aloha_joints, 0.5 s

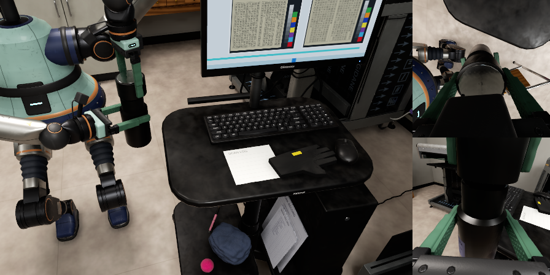R joints 95 -7 -109 73 21 36 -108, 322 294 878, -40 90 -14, 91 41 -1, 75. L joints -5 132 29 112 137 -90 145, 327 290 967, 0 0 -100, 94 35 0, 75. Torso joints 150. Camera 1083 261 1409, -73 23 -65, 29 96 1
[-0.092, 2.311, 0.502, 1.955, 2.383, -1.575, 2.539, 0.94, 1.649, -0.128, -1.905, 1.280, 0.362, 0.629, -1.890, 0.93, 0.150]

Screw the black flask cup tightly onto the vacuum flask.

[-0.100, 2.317, 0.503, 1.971, 2.382, -1.554, 2.551, 0.82, 1.650, -0.127, -1.904, 1.281, 0.363, 0.629, -1.890, 0.81, 0.150]
